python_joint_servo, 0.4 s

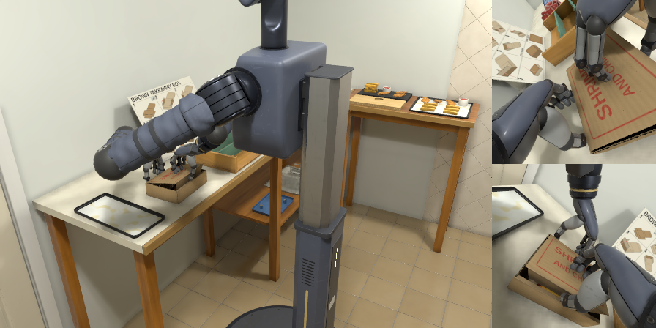R joints 61 21 -107 121 6 -96 104, 411 -3 934, 20 1 -98, 98 6 20, 47, tips 15 15 125, 21 76 125, 4 79 125, -12 72 121, -28 74 109. L joints 57 28 -77 82 84 -52 -40, 525 27 905, 1 0 -100, -12 99 0, 60, tips 15 -9 124, 21 -84 125, 4 -84 125, -12 -85 122, -28 -87 109. Torso joints 810. Base. Camera -468 1006 1591, 47 -77 -43, -86 -51 -2
right.servo_j([1.071, 0.359, -1.861, 2.115, 0.102, -1.669, 1.814])
right.gripper.move(0.047)
right.move_thumb(0.015, 0.015, 0.125)
right.move_index(0.021, 0.076, 0.125)
right.move_middle(0.004, 0.079, 0.125)
right.move_ring(-0.012, 0.072, 0.121)
right.move_little(-0.028, 0.074, 0.109)
left.servo_j([0.989, 0.492, -1.337, 1.431, 1.471, -0.907, -0.699])
left.gripper.move(0.060)
left.move_thumb(0.015, -0.009, 0.124)
left.move_index(0.021, -0.084, 0.125)
left.move_middle(0.004, -0.084, 0.125)
left.move_ring(-0.012, -0.085, 0.122)
left.move_little(-0.028, -0.087, 0.109)
torso.move(0.810)
base.move(0.000, 0.000, 0.000)

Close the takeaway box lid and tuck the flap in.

right.servo_j([1.101, 0.385, -1.718, 2.075, 0.471, -1.582, 1.692])
right.gripper.move(0.064)
right.move_thumb(0.015, 0.008, 0.125)
right.move_index(0.021, 0.086, 0.125)
right.move_middle(0.004, 0.086, 0.125)
right.move_ring(-0.012, 0.086, 0.122)
right.move_little(-0.027, 0.086, 0.110)
left.servo_j([0.992, 0.493, -1.336, 1.434, 1.471, -0.910, -0.697])
torso.move(0.808)
